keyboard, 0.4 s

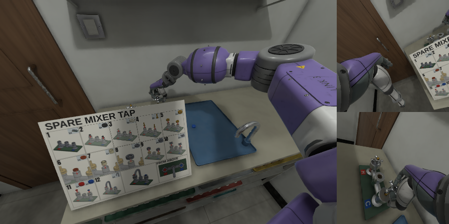R -55 350 495, 0 100 0, -81 0 58, 10, tips 16 29 107, 18 63 108, 6 45 63, -10 43 56. L -396 166 89, 0 100 0, 41 0 -91, 96, tips 15 12 123, 21 -106 124, 4 -106 125, -13 -107 122. Base. Head -24 41. Camera 485, 0 66 76, 100 0 0

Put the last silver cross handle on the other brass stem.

R> f14 s1 x10
